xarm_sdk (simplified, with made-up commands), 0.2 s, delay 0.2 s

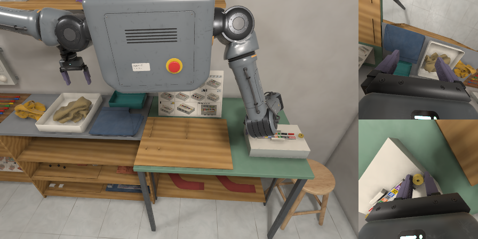R 200 -463 79, 1 -1 -100, 60 80 0, 33. L 310 436 378, 0 0 -100, 0 100 0, 94. Base. Camera -668 -65 926, 77 0 -64, -2 -100 -3
right.set_servo_cartesian([200.2, -462.9, 79.3, 179.9, 0.6, 142.9])
right.set_gripper_position(299)
left.set_servo_cartesian([310.0, 435.8, 377.7, -180.0, 0.0, -180.0])
left.set_gripper_position(850)
base.move(0.0, 0.0, 0.0)

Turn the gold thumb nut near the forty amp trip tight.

right.set_servo_cartesian([200.1, -463.3, 79.2, 179.8, 0.4, 190.9])
left.set_servo_cartesian([309.9, 435.8, 377.7, -180.0, 0.0, -180.0])
